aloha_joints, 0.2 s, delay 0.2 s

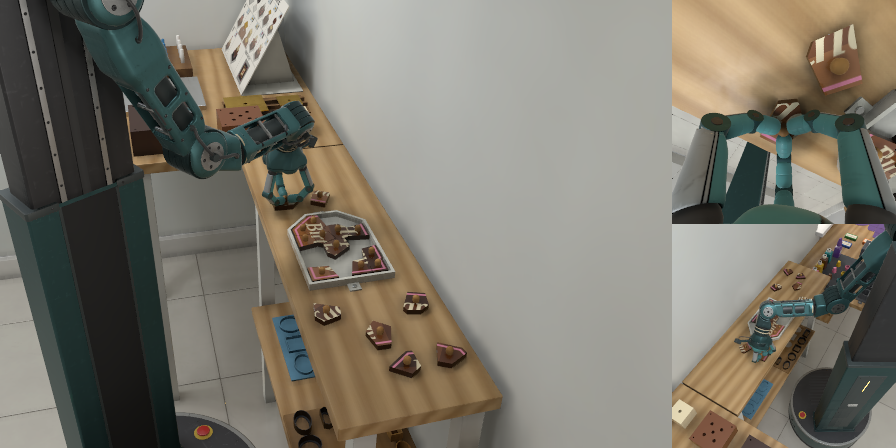R joints -95 20 70 36 -71 114, -23 438 11, 0 0 -100, 91 -42 0, 10, tips 0 -14 136, 11 6 137, -12 7 137. Torso joints 812. Base. Camera 1023 -498 856, -58 61 -54, 71 70 3
[-1.665, 0.346, 1.221, 0.630, -1.237, 1.986, 0.07, 0.000, -0.014, 0.136, 0.011, 0.006, 0.137, -0.012, 0.007, 0.137, 0.812, 0.000, 0.000, 0.000]

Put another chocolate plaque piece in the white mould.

[-1.665, 0.344, 1.225, 0.629, -1.240, 1.988, 0.00, 0.000, -0.011, 0.133, 0.004, 0.003, 0.132, -0.005, 0.002, 0.132, 0.812, 0.000, 0.000, 0.000]
